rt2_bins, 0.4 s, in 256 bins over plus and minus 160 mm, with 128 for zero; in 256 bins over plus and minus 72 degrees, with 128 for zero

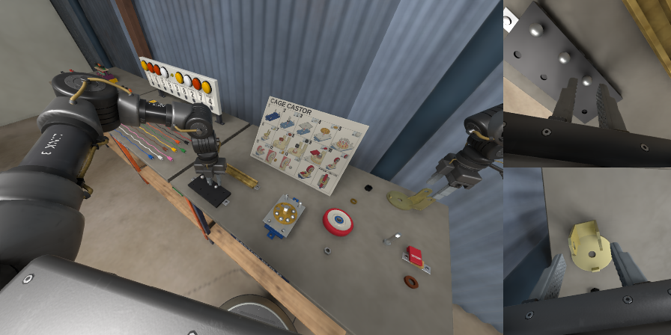R 636 -534 109, 0 0 -100, -99 15 0, 60. L 522 270 51, -1 -1 -100, 18 -98 0, 27. Base. Camera 129 19 593, 68 16 -72, 23 -97 0

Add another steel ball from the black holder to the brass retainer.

0 128 128 128 128 128 128 116 128 128 124 128 128 128 194 128 128 128
